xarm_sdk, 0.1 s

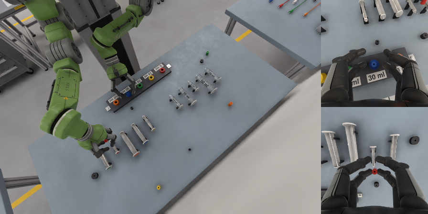R 522 -325 77, 13 0 -99, 0 -100 0, 8, tips 18 -14 144, 18 10 145, -18 13 146, -18 -13 146. L 360 -128 50, 62 -17 -77, -26 -96 1, 40, tips 18 28 146, 18 -28 147, -18 -27 146, -18 28 147. Base. Camera 752 -165 675, -33 18 -93, 62 78 -7
right.set_servo_cartesian([522.3, -324.8, 77.2, -179.8, -7.4, 0.0])
right.set_gripper_position(54)
right.move_thumb(18.4, -13.8, 144.3)
right.move_index(18.4, 10.2, 144.5)
right.move_middle(-18.4, 12.6, 146.0)
right.move_ring(-18.4, -12.7, 146.2)
left.set_servo_cartesian([360.0, -128.0, 49.6, 179.6, -39.9, -15.1])
left.set_gripper_position(267)
left.move_thumb(18.4, 27.7, 146.4)
left.move_index(18.4, -27.9, 146.8)
left.move_middle(-18.4, -27.5, 146.4)
left.move_ring(-18.4, 28.0, 146.6)
base.move(0.0, 0.0, 0.0)

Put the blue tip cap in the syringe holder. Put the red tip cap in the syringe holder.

right.set_servo_cartesian([522.1, -324.7, 77.3, -179.9, -7.4, 0.0])
right.set_gripper_position(0)
right.move_thumb(18.4, 6.2, 134.3)
right.move_index(18.4, -15.8, 128.5)
right.move_middle(-18.4, -18.3, 128.0)
right.move_ring(-18.4, 18.3, 128.2)
left.set_servo_cartesian([359.7, -128.1, 50.0, 179.5, -40.0, -15.0])
left.set_gripper_position(269)
left.move_thumb(18.4, 27.3, 146.4)
left.move_index(18.4, -28.5, 146.7)
left.move_middle(-18.4, -28.0, 146.6)
left.move_ring(-18.4, 28.1, 146.7)
